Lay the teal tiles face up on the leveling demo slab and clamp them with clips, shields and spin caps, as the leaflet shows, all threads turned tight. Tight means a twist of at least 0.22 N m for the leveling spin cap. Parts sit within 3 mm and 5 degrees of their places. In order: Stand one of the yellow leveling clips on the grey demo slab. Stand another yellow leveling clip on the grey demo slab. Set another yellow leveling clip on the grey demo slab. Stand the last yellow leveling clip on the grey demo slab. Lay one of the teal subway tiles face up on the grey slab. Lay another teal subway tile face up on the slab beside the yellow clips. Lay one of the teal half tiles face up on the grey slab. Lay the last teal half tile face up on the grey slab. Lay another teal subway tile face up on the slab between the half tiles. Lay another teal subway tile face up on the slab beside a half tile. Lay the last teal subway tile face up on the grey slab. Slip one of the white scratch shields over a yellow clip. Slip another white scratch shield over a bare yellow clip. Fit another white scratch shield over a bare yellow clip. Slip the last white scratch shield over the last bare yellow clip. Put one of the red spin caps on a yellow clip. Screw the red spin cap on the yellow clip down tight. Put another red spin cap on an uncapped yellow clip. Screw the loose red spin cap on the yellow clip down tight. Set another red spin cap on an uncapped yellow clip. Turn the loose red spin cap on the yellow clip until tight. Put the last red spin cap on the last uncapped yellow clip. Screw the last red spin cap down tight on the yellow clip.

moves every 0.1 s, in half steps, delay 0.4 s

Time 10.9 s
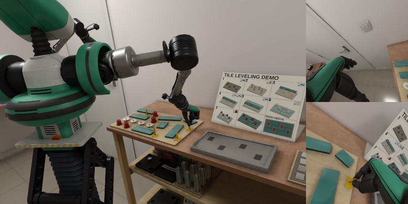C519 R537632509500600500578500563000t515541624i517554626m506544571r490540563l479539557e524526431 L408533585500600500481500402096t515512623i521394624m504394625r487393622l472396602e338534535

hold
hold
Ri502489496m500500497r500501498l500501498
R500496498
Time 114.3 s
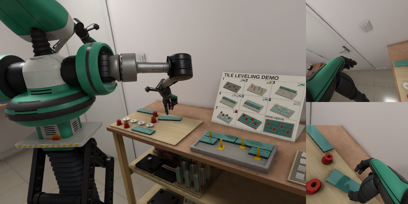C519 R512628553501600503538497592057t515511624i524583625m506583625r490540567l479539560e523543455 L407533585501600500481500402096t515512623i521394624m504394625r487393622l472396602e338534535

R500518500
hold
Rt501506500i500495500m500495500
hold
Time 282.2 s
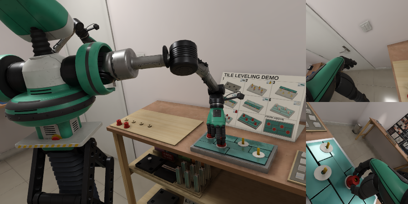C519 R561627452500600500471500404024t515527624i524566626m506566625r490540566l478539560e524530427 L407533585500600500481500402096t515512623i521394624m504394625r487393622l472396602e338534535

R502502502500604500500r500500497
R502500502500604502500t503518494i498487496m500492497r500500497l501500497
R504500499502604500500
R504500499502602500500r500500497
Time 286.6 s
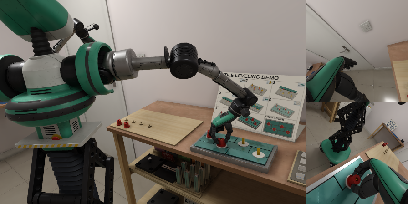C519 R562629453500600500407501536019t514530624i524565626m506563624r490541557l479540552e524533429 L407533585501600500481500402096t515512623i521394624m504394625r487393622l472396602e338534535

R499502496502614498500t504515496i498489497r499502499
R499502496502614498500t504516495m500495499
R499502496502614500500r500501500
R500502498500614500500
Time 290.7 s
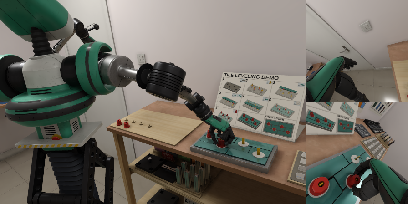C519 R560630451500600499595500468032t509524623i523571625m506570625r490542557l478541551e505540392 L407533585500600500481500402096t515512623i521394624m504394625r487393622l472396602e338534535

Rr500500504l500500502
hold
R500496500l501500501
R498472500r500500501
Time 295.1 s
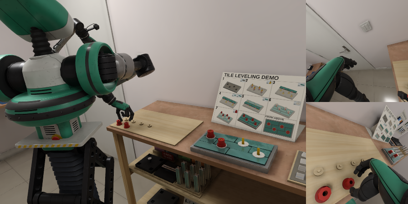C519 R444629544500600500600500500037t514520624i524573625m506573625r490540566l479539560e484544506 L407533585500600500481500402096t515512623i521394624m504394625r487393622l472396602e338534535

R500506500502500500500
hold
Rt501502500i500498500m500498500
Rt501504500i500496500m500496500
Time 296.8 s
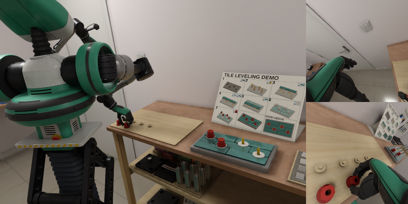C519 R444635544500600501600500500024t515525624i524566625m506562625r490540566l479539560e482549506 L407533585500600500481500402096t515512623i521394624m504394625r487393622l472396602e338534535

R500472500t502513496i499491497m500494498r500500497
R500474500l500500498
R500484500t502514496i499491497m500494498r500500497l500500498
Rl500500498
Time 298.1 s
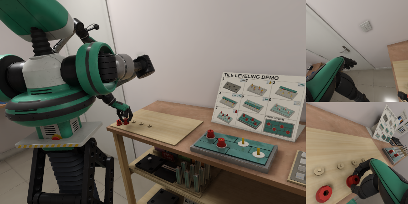C519 R444628544500600500600500500020t515529624i524565625m506562625r491541557l479540552e484545506 L407533585500600500481500402096t515512623i521394624m504394625r487393622l472396602e338534535

R607496454501496504500t503521494i498488496m499491497e591478423
R607498454500494502500m500492497e583474416
R605498453500494502500
R603496453500496502500
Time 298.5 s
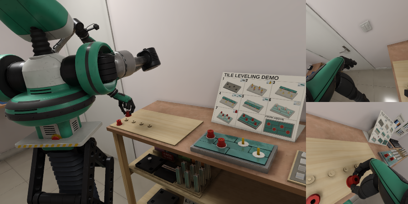C519 R452615541499600501600501501020t515529624i524565626m506562625r490542556l478541551e494537501 L407533585501600500481500402096t515512623i521394624m504394625r487393622l472396602e338534535

R605496455500496502500
R605496455502496502500
R604498451504494501500
R601498445506494501500
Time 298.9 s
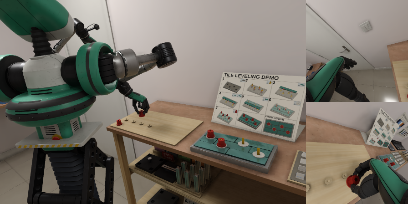C519 R474615531497600502600503505019t515529624i524564625m506561625r490543556l478542551e512533484 L408533585501600500481500402096t515512623i521394624m504394625r487393622l472396602e338534535

R598498440508492498500
R595498436510490498500
R592498431513490495500
R591498427515490493500
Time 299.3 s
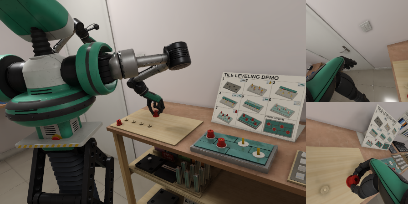C519 R495614521494600503599505509019t515529624i524564625m506561625r490543556l478542551e523533458 L408533585501600500481500402096t515512623i521394624m504394625r487393622l472396602e338534535

R586498422517488493500
R584500420519486492500
R584500418521486492500
R584500418517488493500
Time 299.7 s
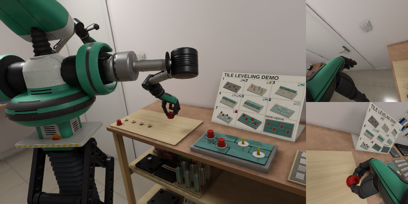C519 R514614509495599509599504516019t515529624i524564625m506561625r490543556l478542551e523536426 L408533585501600500481500402096t515512623i521394624m504394625r487393622l472396602e338534535

R584500420511490494500e434480425
R587500424507492495500e449478449
R589500427501494496500
R587502427495494497500
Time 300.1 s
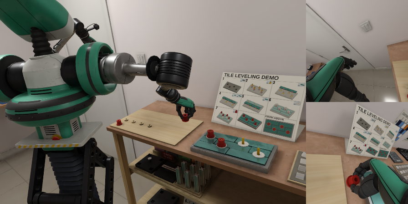C519 R531614493498598521597496525019t515529624i524564625m506561625r490543556l478542551e510534398 L408533585501600500481500402096t515512623i521394624m504394625r487393622l472396602e338534535

R588502431489496498500
R588502431485498499500
R589504435482500500500
R589504435478500500500
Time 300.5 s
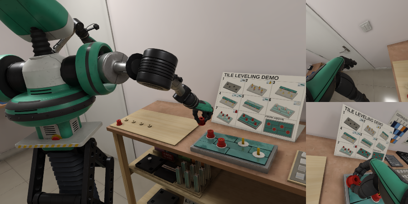C519 R549614477500597526595491531019t515529624i524564625m506561625r490543556l478542551e500528387 L407533585501600500481500402096t515512623i521394624m504394625r487393622l472396602e338534535

R587506438478500500500
R582508441480500500500
R559520458485500499500
R530528478
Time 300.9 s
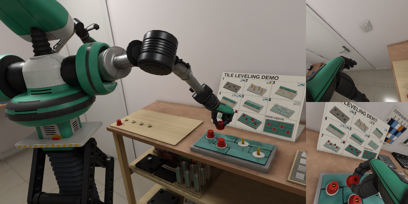C519 R567615462501599516594494534019t515529624i524564625m506561625r490543556l478542551e503518391 L408533585501600500481500402096t515512623i521394624m504394625r487393622l472396602e338534535

R509522492497500496500
R502508498t503518495i499489497m500494498
Rt503514496i499491498m500496499
hold
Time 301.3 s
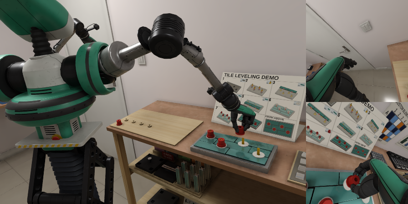C519 R583617450500600503594499535019t515529624i524564625m506561625r490543556l478542551e511510404 L408533585500600500481500402096t515512623i521394624m504394625r487393622l472396602e338534535

Ri498490497m500495498
R500500498t502514496
R500502498498498502500
R500504498
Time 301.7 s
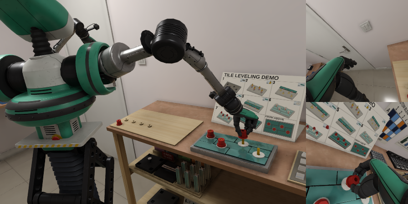C519 R584620448502600502594498535019t516529624i524565625m506561625r490543556l478542551e512514404 L407533585500600500481500402096t515512623i521394624m504394625r487393622l472396602e338534535

R500506500
R500506500
R500510500
R500514500
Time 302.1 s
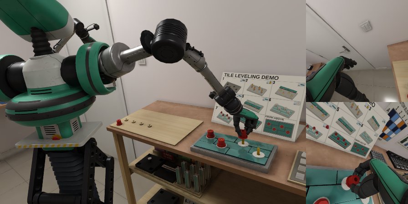C519 R584620448501600501594499535019t516529624i524565626m506561625r490543556l478542551e512513404 L408533585500600500481500402096t515512623i521394624m504394625r487393622l472396602e338534535

R500516500
R500514500
R500512498
R500508500
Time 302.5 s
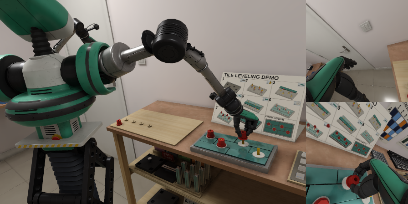C519 R584622448501600501593499536019t516529624i524565626m506561625r490543556l478542551e512514405 L408533585500600500481500402096t515512623i521394624m504394625r487393622l472396602e338534535

R500506498
hold
R500500500
hold
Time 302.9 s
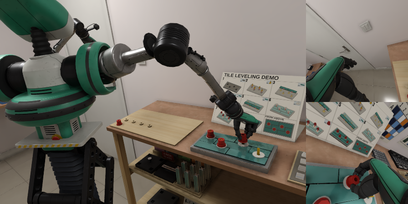C519 R584625448501600501593499536019t516529624i524565626m506561625r490543556l478542551e513517404 L408533585500600500481500402096t515512623i521394624m504394625r487393622l472396602e338534535

hold
R498502500500548500500e499514494
R494502501500598500500
R494502501500626500500t501515496
R495502503498628500500t502518495i498489497m499494498
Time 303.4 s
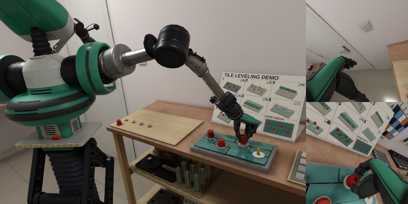C519 R584626448501600501593499536019t516529624i524565626m506561625r490543556l478542551e513518404 L407533585500600500481500402096t515512623i521394624m504394625r487393622l472396602e338534535

R495504505498628500500t503520494i498488496m499493497
R495504505498626500500i498487496m499492497
R497502505498626502500
R499502504498626502500
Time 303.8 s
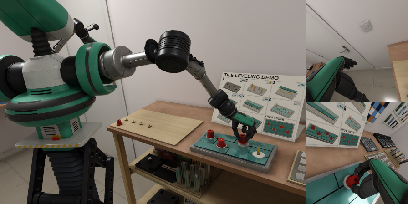C519 R583626448501600501599499483019t515529624i524564625m506561625r490543556l478542551e514522405 L407533585501600500481500402096t515512623i521394624m504394625r487393622l472396602e338534535

R499504504498626500500
R499504504498620500500t503515496i498491497m500495498
R498502502500582500500t501505499i499497499m500498499
R500500500500538502500t500499500i500501500m500501500
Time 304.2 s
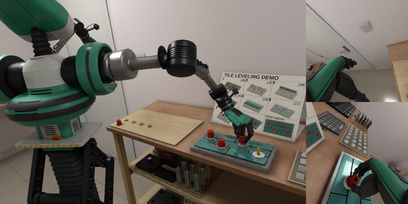C519 R583626449502600500549499413019t514529624i524564625m505561625r490543556l478542551e522530419 L407533585501600500481500402096t515512623i521394624m504394625r487393622l472396602e338534535

R500500498500508502500t500499500i500501500m500501500
R500500498500496500500t501498500i500502500m500502500
Rt501498500i500502500m500502500
R500498500t501495500i500505500m500507500r500499501l500499501
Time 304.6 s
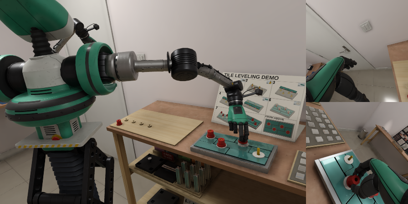C519 R583626450502600498475499403019t514529624i524565625m505561625r490543556l478542551e525538437 L407533585501600500481500402096t515512623i521394624m504394625r487393622l472396602e338534535

R500498500t500494500i500505500m500508500r500497503l500500503
Rt500496500m501507500r500498506l500499504
Rt500499500r500499504l501498506
R500498498500472502500r500500503
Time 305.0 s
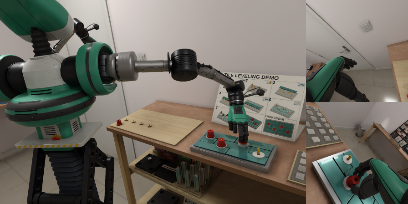C519 R583626449502600498474499404024t514526624i524567625m505563625r490543556l478542551e525538438 L407533585500600500481500402096t515512623i521394624m504394625r487393622l472396602e338534535

R501498496501426504500r500500502l500499502
R501498496501392504500r500500502l500500502
R502498498500382502500r500500502e483464405
R500498498500382502500r500500502
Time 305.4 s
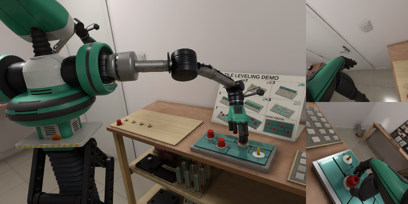C519 R583626449502600498473499404035t514521624i524571625m506571625r490540561l478541555e525538437 L408533585500600500481500402096t515512623i521394624m504394625r487393622l472396602e338534535

R500500500502382502500r500500502
R502500498502382500500r500500502l501499501
R502498500502382500500
R502498498502384500500e466466444
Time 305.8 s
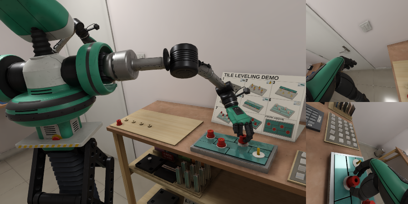C519 R584626449500600498536498407035t514522624i524572625m506572625r490540563l478540559e523532423 L408533585500600500481500402096t515512623i521394624m504394625r487393622l472396602e338534535

R502500498502384500500
R502500498502398500500
R502498498502422500500
R504498499502442500500
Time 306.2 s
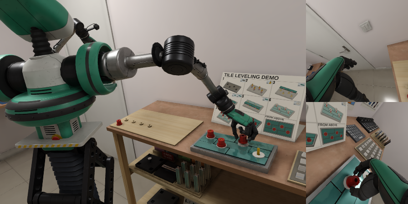C519 R584626449500600498593500464035t514522624i524572625m506572625r490540566l479539560e517524408 L408533585500600500481500402096t515512623i521394624m504394625r487393622l472396602e338534535

R504498501502448500500
R504498501502444498500
R504500501502424498500e527496562
R503500504502402500500t501503500i500497500m500497500
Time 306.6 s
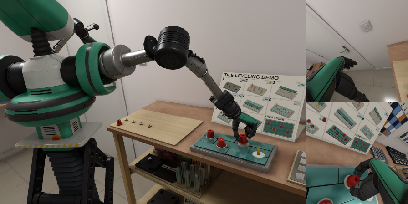C519 R584626448500600498594500533035t514522624i524572625m506572625r490540566l479539560e513518405 L407533585501600500481500402096t515512623i521394624m504394625r487393622l472396602e338534535

R498502502500388502500t501505500i500495500m500495500
R498502500500390502500t500505500i500495500
R498500498500426502500t500505500i500495500m500495500
R500498500500466502500t500504500i500495500m500495500
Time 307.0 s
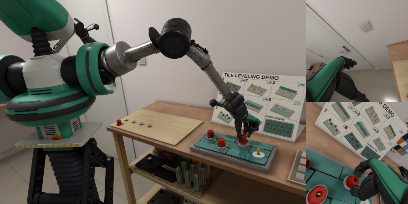C519 R585625449502600499571499570035t514522624i524572625m506572625r490540566l479539560e518513416 L407533585500600500481500402096t515512623i521394624m504394625r487393622l472396602e338534535

R500498500500494500500t500501500i500499500m500499500
R500500500500512500500t501508498i499495499m500498499r500500499l500501498
R500500500500552500500t501516495i498492497m500495497r500500497l501500497
R500502498500594500500t502521493i498489496m499492496
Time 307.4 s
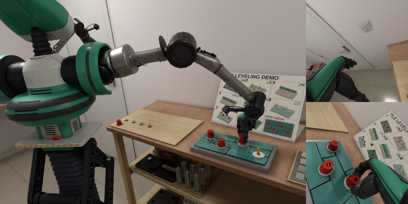C519 R585625449501600500509500600025t515527624i524567626m506567625r490540566l479539560e522523424 L408533585500600500481500402096t515512623i521394624m504394625r487393622l472396602e338534535

R497500496500616500500t503519494r500500497l501500497
R499498496500614498500t504519494i498488497m499493498r500500497
R497498496498592500500t504519494m500493498l501500497
R495500497498568502500r500500497l500500498e469530416
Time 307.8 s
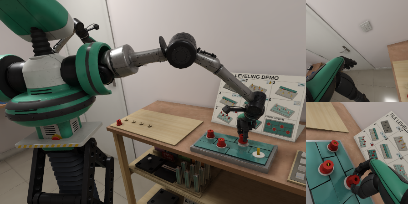C519 R585625449501600499520500598021t514529624i524566626m506564624r490540565l479539558e522522423 L407533585500600500481500402096t515512623i521394624m504394625r487393622l472396602e338534535

R496502499500556500500l500500498e474540432
R498502498500552500500r500501497l500500498
R498502498498560498500t504517495m500494498l500501498e498524488
R498502500498584500500
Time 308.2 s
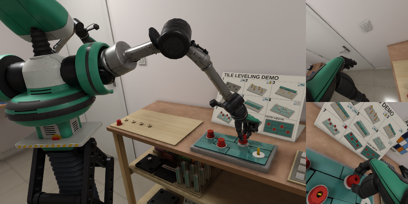C519 R584626449501600499582500558019t514530624i524565625m505562624r490540561l479539555e516513412 L407533585501600500481500402096t515512623i521394624m504394625r487393622l472396602e338534535

R496502503498608500500r500501499l500501499
R496504503498618500500t504516495m500495498r500501499l500501499
R498504502496620501500i498489496
R499504504498622502500r500501499l500501499
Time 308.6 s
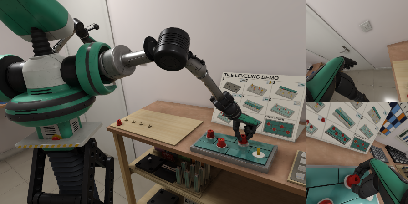C519 R584626448500600500598500521019t514530624i524565626m506562624r490540558l479540553e513520403 L407533585500600500481500402096t515512623i521394624m504394625r487393622l472396602e338534535

R499504504498622502500
R501502504498622500500
R501502504496622501500t504519494i498487497m500494498r499501499
R500502502498620502500
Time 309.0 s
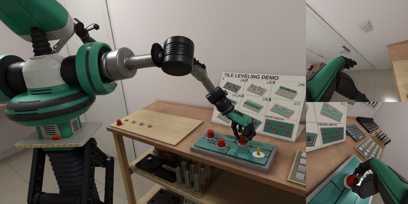C519 R583626449500600500584500445019t514530624i524565626m506562624r490541557l478541552e518527411 L407533585500600500481500402096t515512623i521394624m504394625r487393622l472396602e338534535

R500502502498608502500t503514496i499491498m500496499r500501500
R502502500500570500500t501504499i500498499m500499500r501500500
R500502500500530500500t500499500i500501500m500501500
R500500498500504500500t500499500i499502500m500502500r500499500
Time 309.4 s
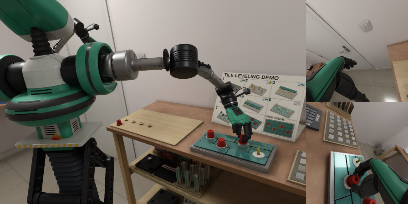C519 R583626449500600499513500401019t514530624i524565625m506562624r490542556l478542551e524534429 L407533585501600500481500402096t515512623i521394624m504394625r487393622l472396602e338534535

R500498498500494500500t500498500i499502500m500502500
R502498498t500498500i500503500m500503500
Rt500494500i500505500m500506500r500499502l500499501
Rt501494500i500503500m500506501r500498503l500499504
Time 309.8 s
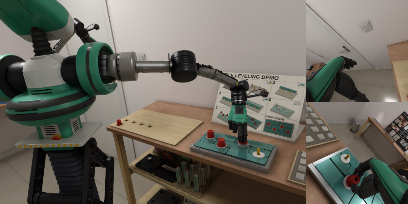C519 R583626450499600500462499408021t514529624i524566625m506563624r491542556l478542551e525540442 L408533585500600500481500402096t515512623i521394624m504394625r487393622l472396602e338534535

Rt501496500i500502500m500505501r500499506l500499503
Rl501499505
Rr500500503
R500500498m500501500r500500502l500500503
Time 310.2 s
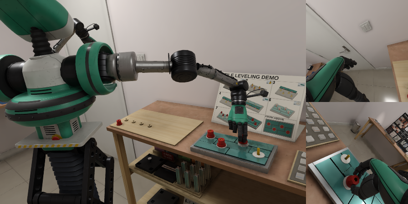C519 R583626450499600500464499407027t514526624i524569626m506566624r490541556l478541551e525540441 L407533585500600500481500402096t515512623i521394624m504394625r487393622l472396602e338534535

Rr500500502l500500502
Rl500500502
Rr500500502
Rr500500502
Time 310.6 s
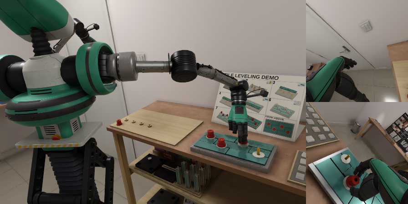C519 R583626450499600500464499407035t515522624i524571626m506571625r490540562l479540556e525540441 L408533585500600500481500402096t515512623i521394624m504394625r487393622l472396602e338534535

hold
R502500498500472498500l501499501
R502498498500426498500
R500496498500394500500
R500496500500382500500e487464403
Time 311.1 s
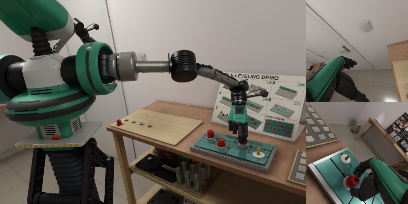C519 R583626449499600500464499407035t515522624i524571626m506572625r490540565l478540559e525540441 L408533585500600500481500402096t515512623i521394624m504394625r487393622l472396602e338534535

R500498498500382500500
R500500498500382500500e471468408
R502498500502382500500
R502500500502382500500
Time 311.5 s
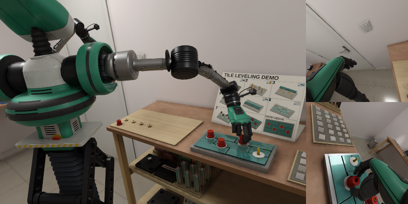C519 R583626449499600499516499401035t515522624i524571626m506572625r490540566l479539560e524535430 L408533585500600500481500402096t515512623i521394624m504394625r487393622l472396602e338534535

R501502496500382500500
R502500498500382500500e470468453
R502498498502398500500
R502498500502424500500
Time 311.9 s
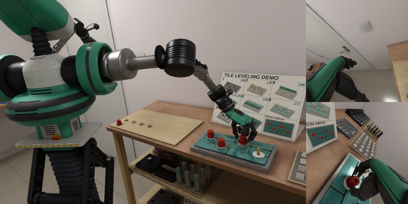C519 R584626449500600499584499446035t515522624i524571626m506572625r490540566l479539560e519528413 L408532585501600500481500402096t515512623i521394624m504394625r487393622l472396602e338534535

R504500497502442500500
R504500499502448500500
R504498499502448500500
R504498499500444500500
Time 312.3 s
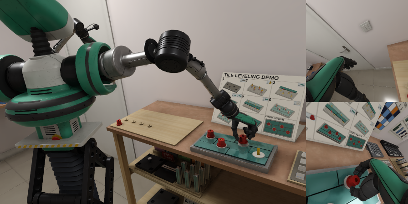C519 R584626449501600498598500519035t515522624i524571626m506572625r490540566l479539560e513521403 L407533585501600500481500402096t515512623i521394624m504394625r487393622l472396602e338534535

R502500502500438500500
R500502502500434502500
R500500502500424502500t500504500i500494500m500495500
R500500502500404502500
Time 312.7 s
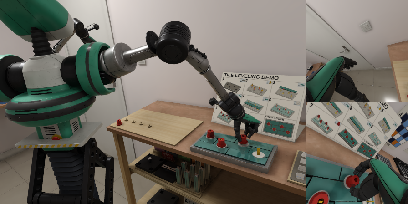C519 R585626448502600498584499555035t515522624i524571626m506572625r490540566l479539560e515515408 L408533585500600500481500402096t515512623i521394624m504394625r487393622l472396602e338534535

R498500500500412502500t500504500i500494500m500495500
R498500498500446502500t500504500i500496500m500495500
Ri500499500m500496500
R498500500502502500500t500503500
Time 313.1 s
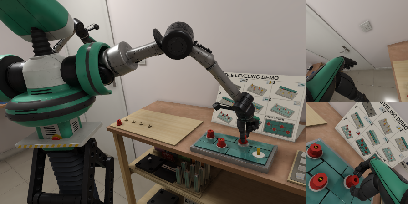C519 R585625449502600498546501589031t515523624i524569626m506570625r490540566l479539560e520515420 L407533585500600500481500402096t515512623i521394624m504394625r487393622l472396602e338534535

R498500500502532500500t500503499i499495498m500499499
R500500500500572500500t501511497i499491497m500496498r500500498l500500498e484456471
R499500496500590500500t502518495i498488497m500493497r500500497l500500497
R497500496500582500500t504520494i498488497m500493497l501500497
